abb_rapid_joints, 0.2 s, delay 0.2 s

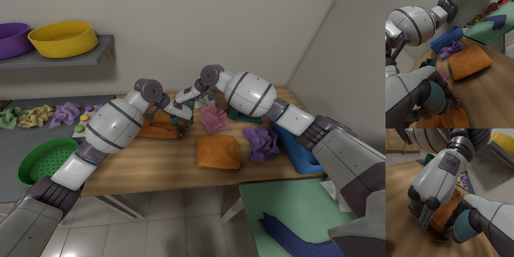R joints 73 40 -52 93 81 -66 -35, 740 -112 54, 1 4 -100, 30 95 4, 0, tips 22 48 154, 29 66 155, 4 57 153. L joints 69 20 -50 97 71 -82 -41, 645 -81 54, 1 2 -100, 11 99 2, 0, tips 20 -47 154, 31 -64 155, 6 -65 154. Torso joints 464. Base. Head -14 51. Camera 198 -19 617, 61 -15 -78, -24 -97 0
T_ROB_R: MoveAbsJ [72.6,39.7,-51.9,92.8,80.9,-65.6,-35.4], vmax, fine, tool0;
T_ROB_R: g_MoveTo 0.0;
T_ROB_R: Set_thumb [22.4,48.0,154.0];
T_ROB_R: Set_index [29.5,66.1,155.5];
T_ROB_R: Set_middle [4.1,57.4,152.9];
T_ROB_L: MoveAbsJ [68.9,20.4,-50.2,96.8,70.7,-81.8,-40.7], vmax, fine, tool0;
T_ROB_L: g_MoveTo 0.0;
T_ROB_L: Set_thumb [20.4,-46.7,154.3];
T_ROB_L: Set_index [30.9,-63.6,155.2];
T_ROB_L: Set_middle [5.9,-64.9,154.5];
Set_torso [464.3];
Set_base [0.0,0.0,0.0];
Set_head [-14.1,51.2];

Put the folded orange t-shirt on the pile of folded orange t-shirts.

T_ROB_R: MoveAbsJ [73.3,39.5,-51.8,92.9,80.9,-66.6,-34.6], vmax, fine, tool0;
T_ROB_R: Set_thumb [25.9,85.0,137.3];
T_ROB_R: Set_index [28.9,40.3,143.6];
T_ROB_R: Set_middle [6.7,49.1,148.0];
T_ROB_L: MoveAbsJ [69.0,20.7,-49.4,97.3,71.7,-82.1,-40.7], vmax, fine, tool0;
T_ROB_L: Set_thumb [26.2,-85.8,136.4];
T_ROB_L: Set_index [28.0,-38.4,143.5];
T_ROB_L: Set_middle [6.8,-53.1,148.1];
